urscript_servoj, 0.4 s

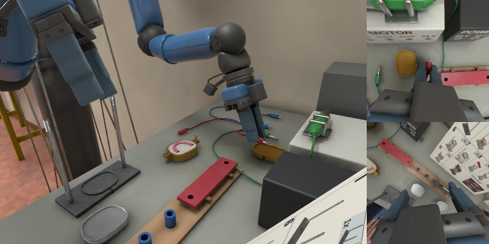R joints 4 1 137 5 -112 -49, 457 -226 259, 42 5 -91, 68 -68 27, 94. L joints -16 10 91 -1 -77 2, 571 82 84, 40 -10 -91, -24 -97 0, 14. Torso joints 802. Base. Camera 737 -407 354, -55 72 -42, 80 59 -4
servoj([0.0752, 0.0100, 2.3841, 0.0894, -1.9631, -0.8496]) # right
rq_move(0) # right
servoj([-0.2715, 0.1731, 1.5842, -0.0118, -1.3370, 0.0301]) # left
rq_move(218) # left
set_torso([0.802])
set_base([0.000, 0.000, 0.0000])

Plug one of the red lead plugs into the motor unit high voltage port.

servoj([0.0749, 0.0097, 2.3850, 0.0896, -1.9639, -0.8493]) # right
servoj([-0.3069, 0.2841, 1.3405, -0.1186, -1.2102, 0.2887]) # left
rq_move(255) # left
